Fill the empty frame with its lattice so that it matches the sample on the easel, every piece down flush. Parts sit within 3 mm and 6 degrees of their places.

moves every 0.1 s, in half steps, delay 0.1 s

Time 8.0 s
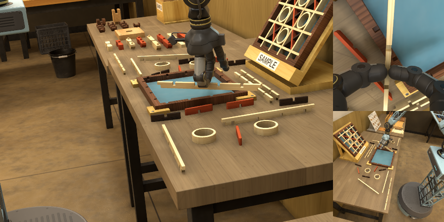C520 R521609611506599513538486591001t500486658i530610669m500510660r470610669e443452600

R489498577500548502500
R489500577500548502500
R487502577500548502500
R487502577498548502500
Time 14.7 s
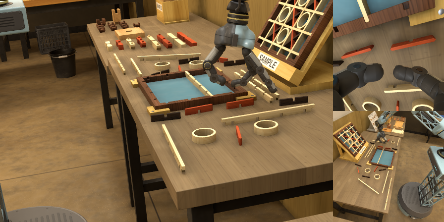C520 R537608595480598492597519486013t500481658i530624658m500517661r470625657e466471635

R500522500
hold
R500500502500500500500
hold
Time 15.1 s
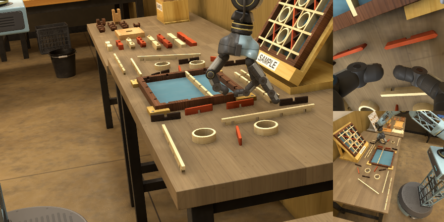C520 R537614593479597492597520484013t500481658i530624658m500517661r470625657e468476634

hold
R502502500
R504506501
R502516502
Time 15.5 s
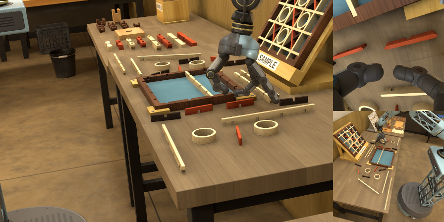C520 R538614593479597492597520484013t500481658i530624658m500517661r470625657e468476634

R500524502
R500524500
R504518499
R518508501
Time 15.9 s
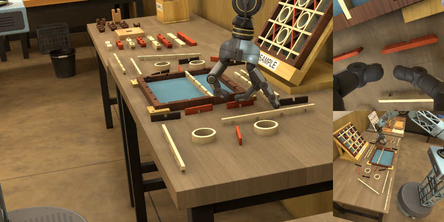C520 R538618593479597492597520484013t500481658i530624658m500517661r470625657e469479634

R531502506
R537500507
R534500504
hold
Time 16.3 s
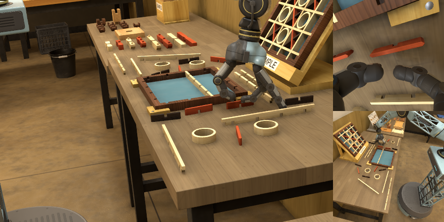C520 R544619594479597492597520484013t500481658i530624658m500517661r470625657e471485634

R502498500
R496496499
hold
hold
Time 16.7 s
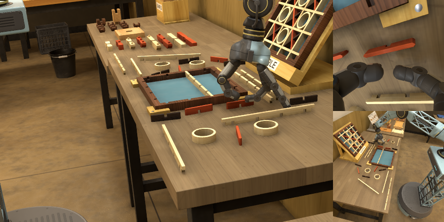C520 R545619594479597492597520484013t500481658i530624658m500517661r470625657e471486634

hold
R500470500
R499442506500502500500
R500418533502516498500
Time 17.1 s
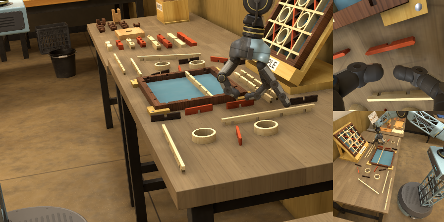C520 R546615594479597492597520484013t500481658i530624657m500517661r470625657e471485634

R501420567502532500500
R505440601502540500500
R503466623504542501500
R504486631504542499500
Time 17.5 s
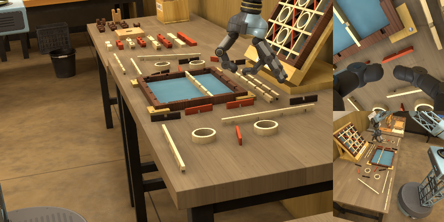C520 R546601610479598498591519463013t500481658i530624657m500517661r470625657e468473640

R504494631504540499500
R504498631504540499500
R504500631502542498500
R502500631502542498500
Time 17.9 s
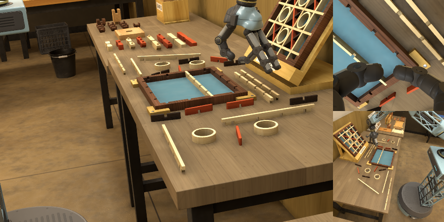C520 R547600637481598507577519439013t500481658i530624657m500517661r470625657e467468653

R503498633504540499500
R504498631504540499500
R502500631502542498500
R501500633503542496500
